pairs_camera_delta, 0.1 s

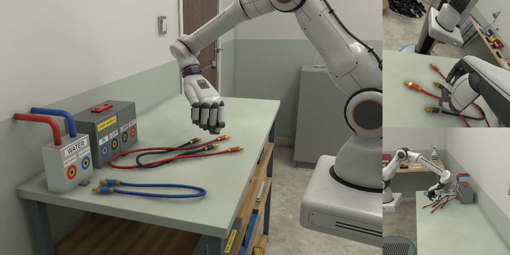R 55 17 1143, -4 94 35, 51 32 -80, 9, tips 24 45 155, 25 89 157, 9 62 105, -14 57 94, -30 56 85. Base. Camera 442, -2 -95 -32

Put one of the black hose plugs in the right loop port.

position x=+9 y=-7 z=+22 rotation rx=+4.8 ry=+1.4 rz=-7.4 grip=-1 thumb thumb_x=+0 thumb_y=+0 thumb_z=+0 index index_x=+0 index_y=-1 index_z=+0 middle middle_x=+0 middle_y=+0 middle_z=+0 ring ring_x=+0 ring_y=+0 ring_z=+0 little little_x=+0 little_y=+0 little_z=-1
